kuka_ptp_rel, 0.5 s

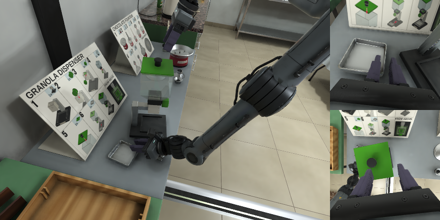R joints 96 -3 -105 89 -71 -14 -10, 484 100 404, 35 8 -93, 21 -98 0, 60. L joints 32 23 -118 31 41 -11 -79, 540 293 28, 86 -17 -48, -20 -98 0, 24. Torso joints 613. Base. Camera 390 758 667, 8 -75 -66, -97 -20 11

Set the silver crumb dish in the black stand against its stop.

R: PTP_REL {A1 0.23, A2 2.88, A3 0.08, A4 3.14, A5 -0.12, A6 -0.56, A7 0.12}
L: GRIP(0.0)
